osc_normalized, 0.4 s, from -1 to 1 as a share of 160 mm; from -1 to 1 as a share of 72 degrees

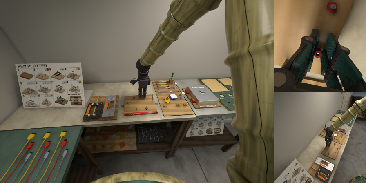R 718 -71 51, 0 0 -100, 100 2 0, 14. Base. Head -3 39. Camera 136 -5 550, 78 -4 -63, -5 -100 0

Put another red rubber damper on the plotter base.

[-0.001, 0.005, -0.021, 0.000, 0.000, 0.000, 1.00, 0.000, 0.000, 0.000, 0.000, 0.000]
